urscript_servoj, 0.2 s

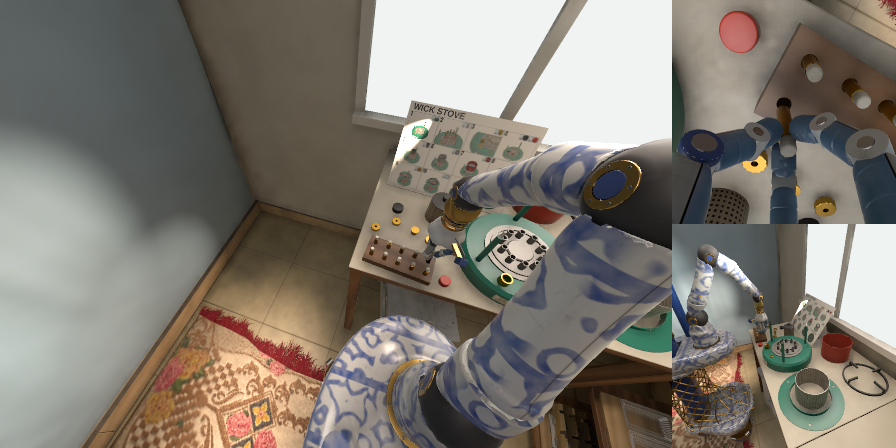R joints 17 22 23 124 -15 37 -67, 422 17 880, 0 0 -100, 11 99 0, 7, tips 0 -10 146, 11 6 147, -10 6 146. Torso joints 499. Base. Camera -4 173 1519, 55 18 -81, 32 -95 0
servoj([0.3036, 0.3840, 0.4046, 2.1584, -0.2539, 0.6481, -1.1774])
rq_move(242)
set_thumb([0.000, -0.010, 0.146])
set_index([0.011, 0.006, 0.147])
set_middle([-0.010, 0.006, 0.146])
set_torso([0.499])
set_base([0.000, 0.000, 0.0000])

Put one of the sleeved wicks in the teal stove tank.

servoj([0.3500, 0.2917, 0.4453, 2.1168, -0.1824, 0.7757, -1.2454])
rq_move(255)
set_thumb([0.000, -0.001, 0.143])
set_index([-0.001, 0.000, 0.140])
set_middle([0.000, 0.000, 0.140])
set_base([0.000, 0.000, 0.0002])
